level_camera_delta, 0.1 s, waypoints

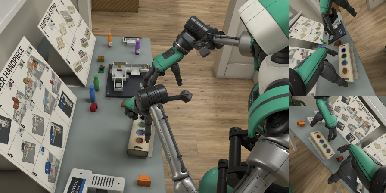R 103 581 780, 5 100 1, -95 5 -30, 96, tips 15 -12 123, 24 105 124, 6 106 125, -10 40 66, -22 39 60. L 33 624 631, 0 100 -1, 25 -1 -97, 96, tips 15 12 123, 23 -104 125, 6 -106 125, -10 -40 66, -22 -39 60. Base. Camera 723, 4 63 78, 100 -6 0

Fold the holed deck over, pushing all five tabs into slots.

R471501563500508502494t500512504i500497501m500497501r500500498l501500498 L521525487492507498500t500500500i500499500m500500500r500499500l500500500 B500500500
